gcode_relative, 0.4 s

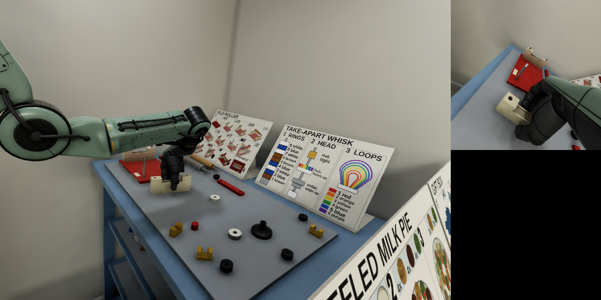R 611 90 49, 0 0 -100, 23 97 0, 41, tips 19 26 148, 30 86 150, 8 87 150, -13 48 80. Base. Camera 229 -540 370, 68 69 -25, 73 -68 13

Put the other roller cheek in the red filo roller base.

G91 G1 X0.0 Y0.0 Z0.0 A0.0 B0.0 C0.0 S30.9
M100 (thumb) -0.1 5.1 0.0
M100 (index) 0.0 -4.2 0.0
M100 (middle) 0.0 -5.9 -0.3
